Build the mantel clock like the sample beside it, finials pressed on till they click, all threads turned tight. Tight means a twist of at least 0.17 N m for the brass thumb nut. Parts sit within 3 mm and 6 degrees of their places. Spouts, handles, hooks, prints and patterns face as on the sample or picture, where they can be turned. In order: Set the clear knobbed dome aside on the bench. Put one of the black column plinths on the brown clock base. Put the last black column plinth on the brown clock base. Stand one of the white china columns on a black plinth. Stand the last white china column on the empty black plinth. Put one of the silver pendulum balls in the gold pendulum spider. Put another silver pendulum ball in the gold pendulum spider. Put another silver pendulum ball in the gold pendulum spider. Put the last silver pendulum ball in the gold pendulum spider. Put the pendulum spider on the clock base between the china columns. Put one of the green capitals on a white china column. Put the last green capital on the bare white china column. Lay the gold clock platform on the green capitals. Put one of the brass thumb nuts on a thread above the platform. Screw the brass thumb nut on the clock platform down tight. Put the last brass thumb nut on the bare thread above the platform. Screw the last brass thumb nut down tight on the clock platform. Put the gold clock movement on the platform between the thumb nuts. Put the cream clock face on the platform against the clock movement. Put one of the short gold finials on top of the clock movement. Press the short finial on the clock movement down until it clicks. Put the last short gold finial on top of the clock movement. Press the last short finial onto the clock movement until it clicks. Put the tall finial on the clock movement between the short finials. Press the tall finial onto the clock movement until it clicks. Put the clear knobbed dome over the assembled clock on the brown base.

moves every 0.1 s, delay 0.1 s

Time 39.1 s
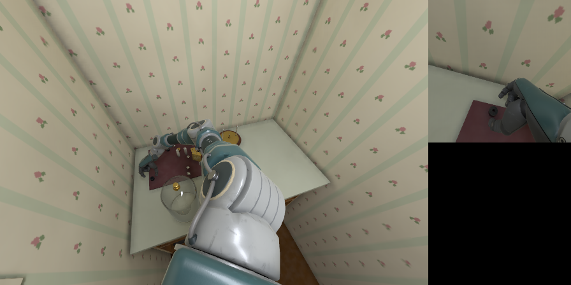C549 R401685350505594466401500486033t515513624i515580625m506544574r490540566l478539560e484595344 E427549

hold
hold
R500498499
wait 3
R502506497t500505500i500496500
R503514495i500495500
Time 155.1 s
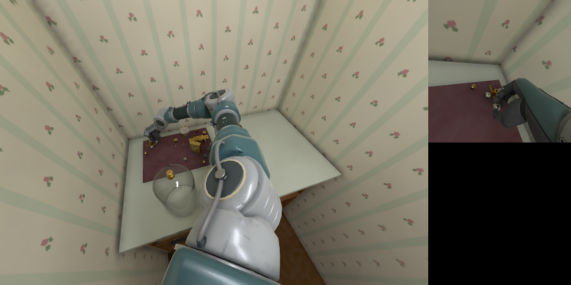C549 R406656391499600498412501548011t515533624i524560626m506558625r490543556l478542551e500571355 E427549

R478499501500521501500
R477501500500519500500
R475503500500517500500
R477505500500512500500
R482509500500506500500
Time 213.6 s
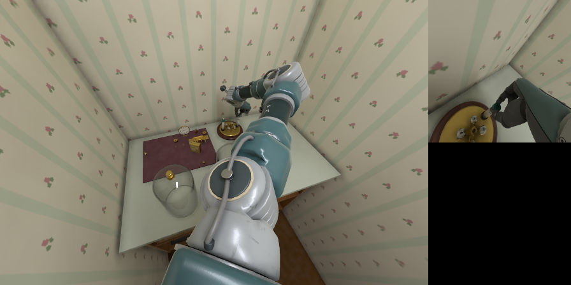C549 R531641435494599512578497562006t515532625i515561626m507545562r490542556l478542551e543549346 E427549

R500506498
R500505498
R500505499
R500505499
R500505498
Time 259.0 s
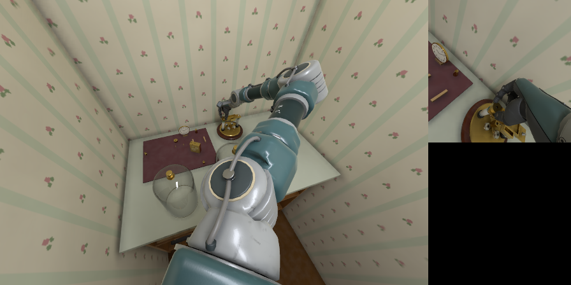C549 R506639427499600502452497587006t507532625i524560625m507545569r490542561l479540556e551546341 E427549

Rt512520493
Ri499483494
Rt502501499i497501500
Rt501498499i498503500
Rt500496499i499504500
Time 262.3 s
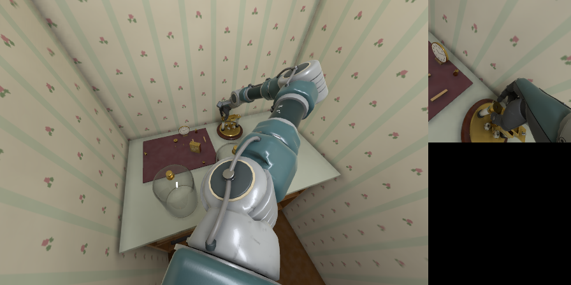C549 R506639426499600502452497587015t516526624i515567625m507545570r490542562l479540556e551546341 E427549

R499500498499500500500m500499503r500499503
R498501497l500499501
R498502497498500499500m500500501
Rl500499501
hold
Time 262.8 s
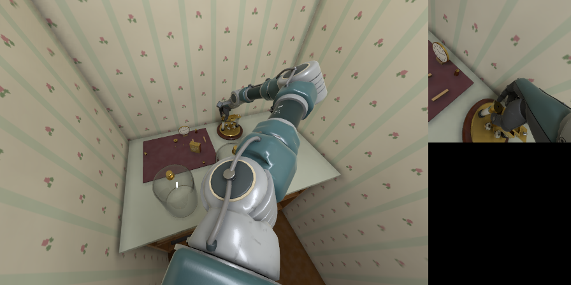C549 R506640426499600501452499587015t515525624i515568625m507544574r490540566l479540558e550547341 E427549

Rl500500501
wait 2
Rt500502500i500499500
Rt500505500i500496500
hold
Rt499505500i500496500
Rt500502499i500497499
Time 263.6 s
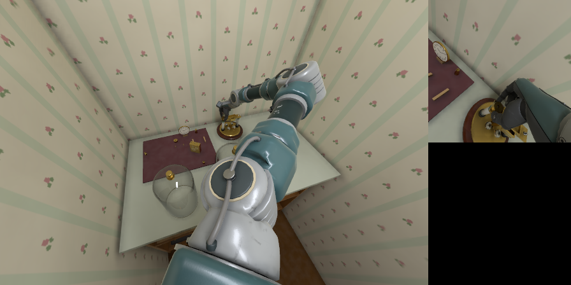C549 R506640426500600500452500587011t515529625i515566626m506544574r490540566l478539559e550547342 E427549

Rt500508498i501491498m500500498r500500499l501500499
Rt501515495i502485495m500500497r500500497l501500497
Rt501517495i502483495m500500497
Rt501517495m500500497r500500497
Ri503484495m500500497r500500497l500500498
Rt501512497i502488497m500500497l501500498
Rt500507498i501493498m500500497r500500497l501501498
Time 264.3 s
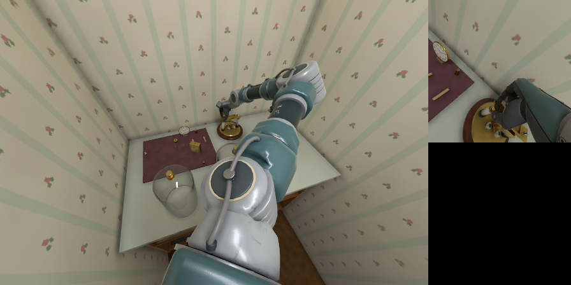C549 R506640426500600500452500587009t516530624i515564625m506544570r490540562l479540556e550547342 E427549

Rm500500497r500500497l500501498
Rm500500497l500500498
Rm500500497r500501498l500500498
hold
hold
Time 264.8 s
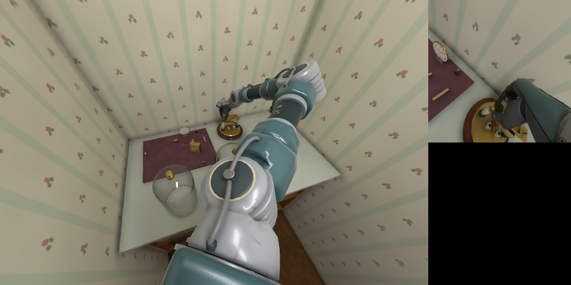C549 R506640426500600500452500587010t516530624i515565625m507544565r491541558l479540552e550547342 E427549

Rm500501499r499501499l500501499
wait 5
Rt501512497i502488497m500500501r500500501l500500501
Rt500498500i500502500m500500502r500500502
Rt499495500i501505500m500500503r500499503l500499502
Rt494496500i505504500m500500503l501499502
Rt488500500i511500500r500499502
Rt485505500i514495500m500500502r500500502l501500502
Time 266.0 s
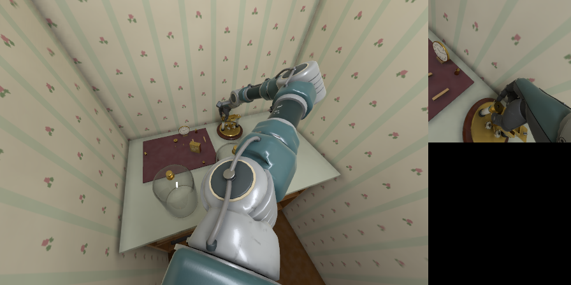C549 R506640426500600500452500587016t512526624i518569625m507545567r490541560l478540554e550547342 E427549

Rt489508500i511493500
Rt498510500i503491499m500500502
Rt506515498i495486497r500500501l500500501
Rt511519496i492483494
Rt513513498i493488496r500500501
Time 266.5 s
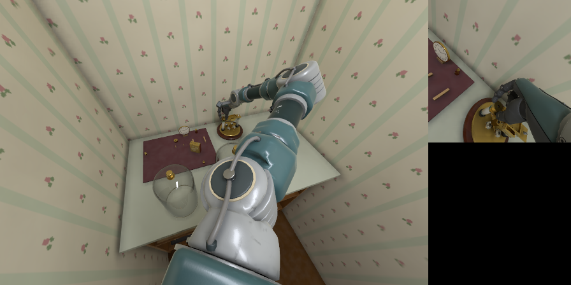C549 R506640426500600500452500588002t504534625i528558625m507545569r490541562l479540556e550547342 E427549

hold
Rt512512497m500500501
Rt512514496i495488495
Rt512515494i495488494
R499500498t511516494i494487494
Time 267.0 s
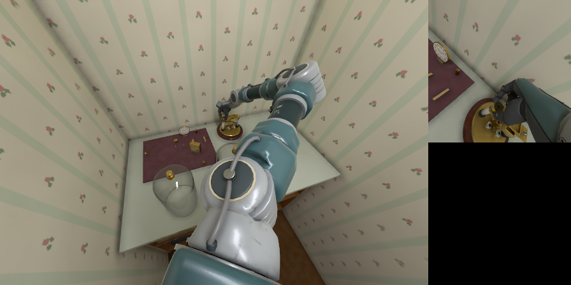C549 R506640426500600500451500587005t509532626i525559625m507545570r490541563l479540556e550547342 E427549

Rt510518493r500500501
Rt509518493i496485494
Rt508519493
Rt500499499i496503500l500500501
Rt498496499i498506500
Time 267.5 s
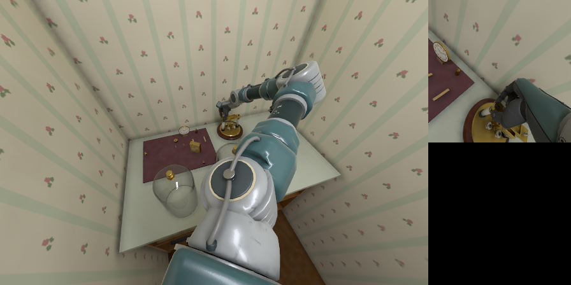C549 R506640426500600500451500587008t518531625i517562625m507545570r490541563l479540556e550547342 E427549

Rt497494500i498507501
Rt495496500i503505500
Rt490499500i509501500
Rt486504500i514496500
Rt486507500i513493500
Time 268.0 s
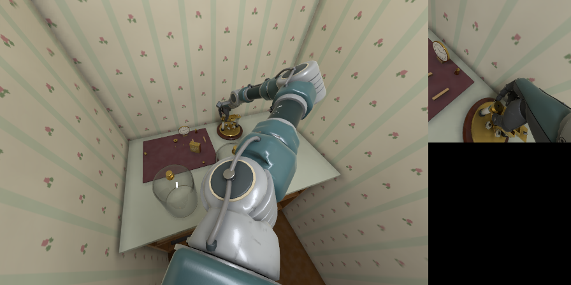C549 R506640426500600500452500587016t509526624i522569625m507545570r490541564l478540557e550547342 E427549

Rt493509500i506492500
Rt503513499i497488498
Rt510518497i492484495
Rt512518496i492484494
Rt513512498i495489496
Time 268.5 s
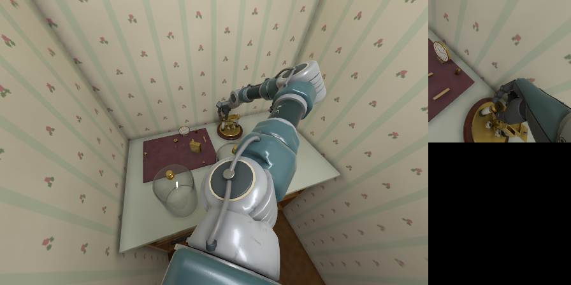C549 R506640426500600500452500588001t504535625i527557625m507545570r490541564l478540557e550547342 E427549

Rt513512497i495490496
Ri495489495
Rt512514495i494489494
Rt512516494i494488494
Ri494487494
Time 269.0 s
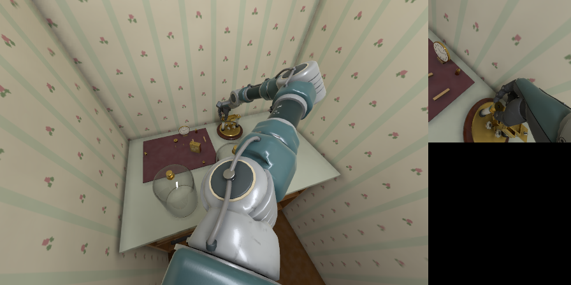C549 R506640426500600500451500587006t509532625i524560625m507545570r490541564l478540557e550547342 E427549

Rt511518493i496486495
Ri497485495
hold
Rt498496500i498505501
Rt496493500i500507500
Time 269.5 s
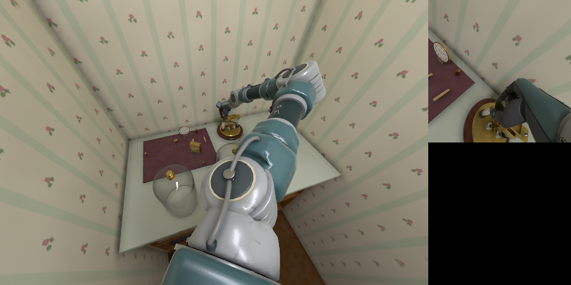C549 R505640426500600500451500587006t520532624i515563625m507545570r490541564l478540557e550547342 E427549

Rt494493500i502507500
Rt490497500i506503500
Rt486502500i511498500
Rt485506500i514494500
Rt490508500i510493500
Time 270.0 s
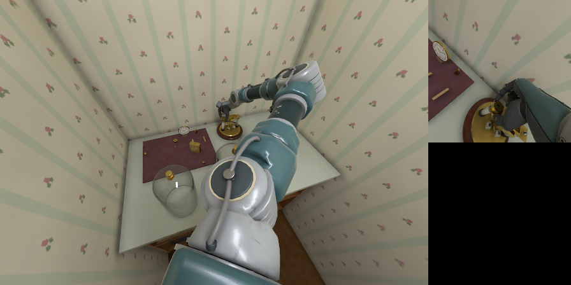C549 R506640426500600500452500587015t506527624i524568625m507545570r490541564l478540557e550547342 E427549

Rt500511500i502490499
Rt508517498i494485497
Rt511519496i491483494
Rt513512498i494489496
Rt513512497i494489495
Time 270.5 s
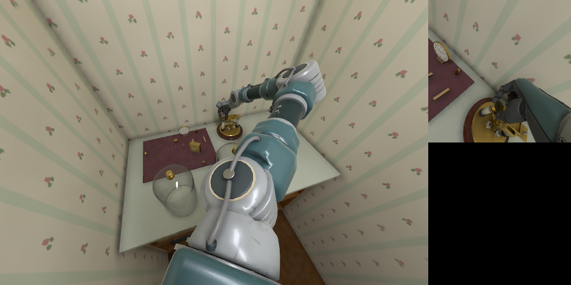C549 R506640426500600500452500588002t504535625i527557625m507545570r490541564l478540557e550547342 E427549

hold
Rt512514495i494489494
Rt512516494i494488494
Rt512517493i494487494
hold
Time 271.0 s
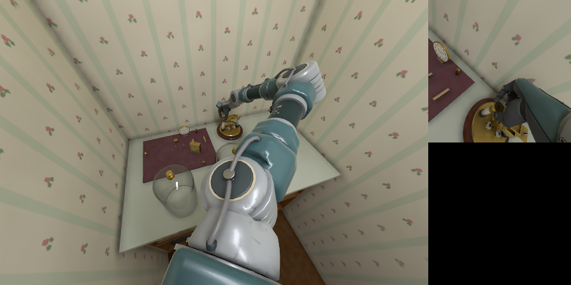C549 R506640426500600500451500587007t511531625i522561625m507545570r490541564l478540557e550547342 E427549

Rt509519493i497485494
Ri499484495
Rt500499500i497503501
Rt499495500i499506501
Rt498494500i500506500
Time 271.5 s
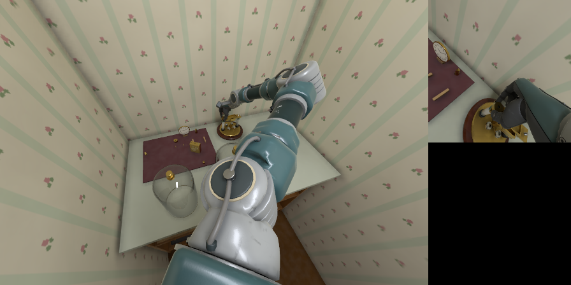C549 R506640426500600500451500587010t517530625i516565625m507545570r490541564l478540557e550547342 E427549

Rt495496500i504503500
Rt489500500i510499500
Rt485505500i513495500
Rt487508500i512493500
Rt495510499i504492499
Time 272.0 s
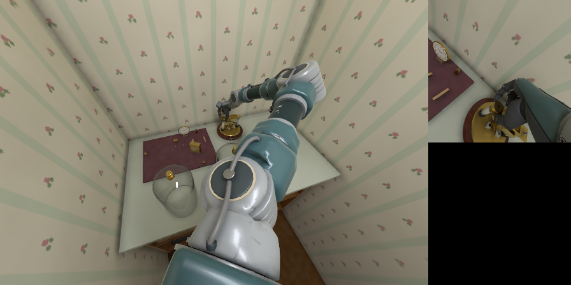C549 R506640426500600500452500587013t503528625i527566626m507545570r490541564l478540557e550547342 E427549

Rt505514498i497487497
Rt511519497i492483495
Rt514513498i494488496
Ri494489496
Rt513512497i494489495
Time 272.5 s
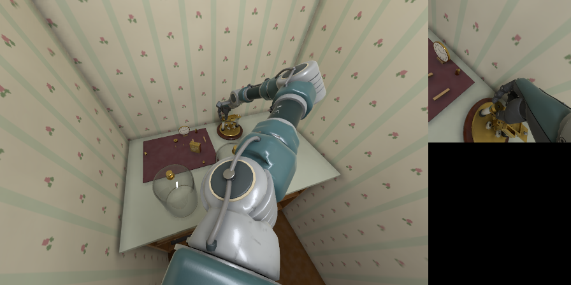C549 R506640426500600500452500587002t505534625i528558625m507545570r490541564l478540557e550547342 E427549

Rt512513496i494488495
Rt512515495i494488494
Rt511516494i494487494
Rt510517493i494486494
Rt509518493
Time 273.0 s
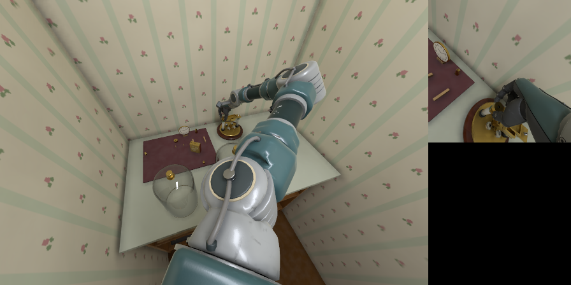C549 R506640426500600500451500587007t513531625i521562625m507545570r490541564l478540557e550547342 E427549

hold
Rt499499499i497503500
Rt497496499i498505500
Rt497494500i498507500
Rt496496500i502504500
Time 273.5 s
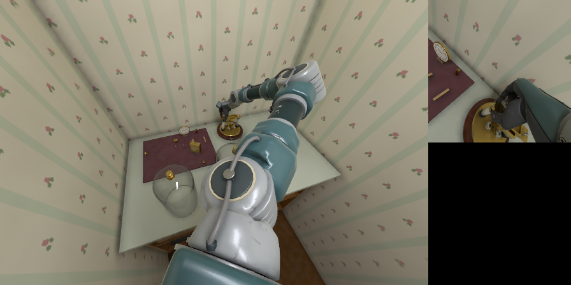C549 R506640426500600500451500587012t517529624i515566625m507545570r490541564l478540557e550547342 E427549

Rt491499500i508501500
Rt486504500i513497500
Rt485507500i513494500
Rt492508500i508492500
Rt502512499i500489498
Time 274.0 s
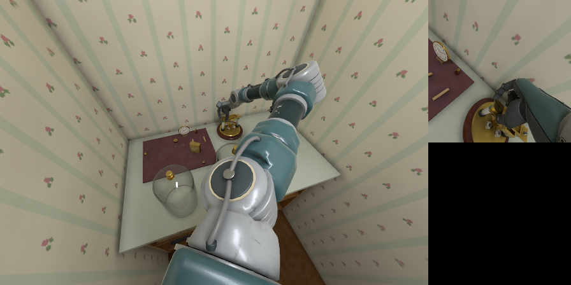C549 R506640426500600500452500587011t502529625i529565625m507545570r490541564l478540557e550547342 E427549

Rt509517498i493484496
Rt512518496i492483494
Rt513512498i494489496
Rt513512497
Ri494490495
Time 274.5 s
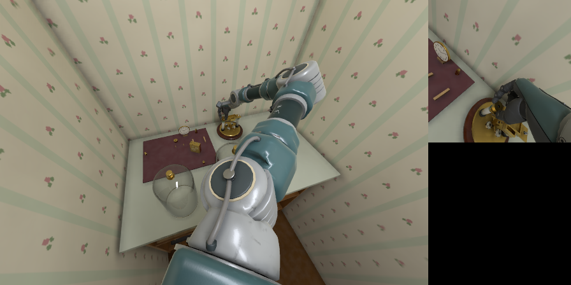C549 R506640426500600500452500587002t506534625i527557624m507545570r490541564l478540557e550547342 E427549

Rt512514495i494489495
Rt512515494i494489494
Rt511517493i494488494
Rt510518493
Rt509519493i497486495
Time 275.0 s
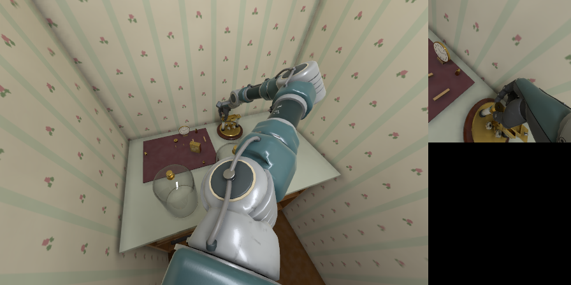C549 R506640426500600500451500587008t513531625i520562624m507545570r490541564l478540557e550547342 E427549

hold
Rt499497500i497504501
Rt497494500i498507501
Rt496494500i500507500
Rt492497500i505504500
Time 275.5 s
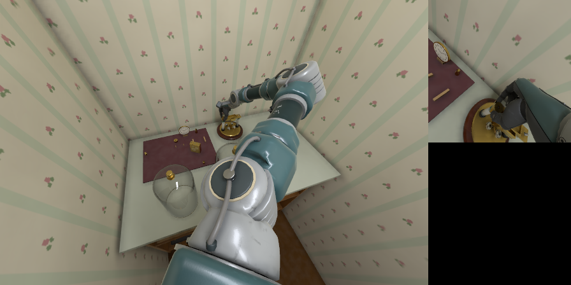C549 R506640426500600500451500587013t517528624i515567625m507545570r490541564l478540557e550547342 E427549

Rt488501500i511499500
Rt485506500i514494500
Rt489508500i511492500
Rt497510500i503491499
Rt506515498i495487497
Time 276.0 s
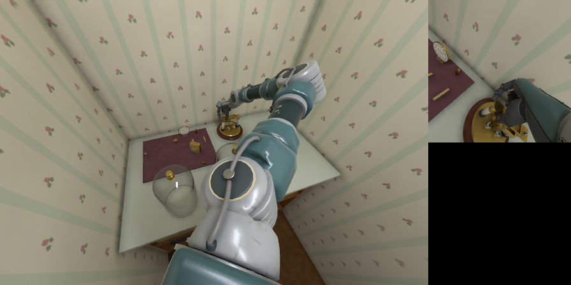C549 R506640426500600500452500587009t502530625i531563625m507545570r490541564l478540557e550547342 E427549

Rt511519496i491483494
Rt514512498i494489496
Rt513512497
Ri495490496
Rt511514495i494489495
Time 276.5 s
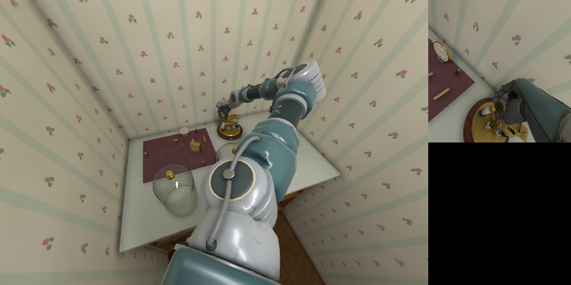C549 R506640426500600500452500587003t507533625i527558624m507545570r490541564l478540557e550547342 E427549

Rt512515495
Rt512516494i495488495
Rt510518493i495487494
Rt509518493
hold
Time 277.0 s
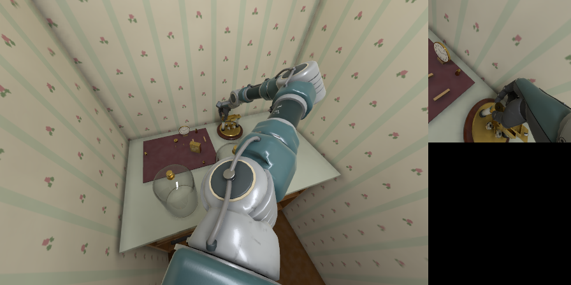C549 R505640426500600500451500587007t515531625i519561625m507545570r490541564l478540557e550547342 E427549

Rt499498500i497504501
Rt497495500i498507501
Rt496494500i498508501
Rt494496500i503505500
Rt490499500i509500500
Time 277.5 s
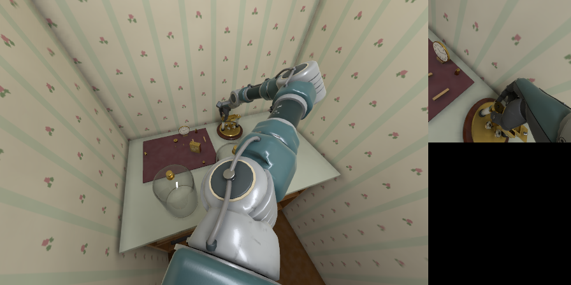C549 R506640426500600500452500587015t516527624i515569626m507545570r490541564l478540557e550547342 E427549

Rt486504500i514496500
Rt486507500i513493500
Rt493509499i506492499
Rt503513499i498488498
Rt510518497i492484495
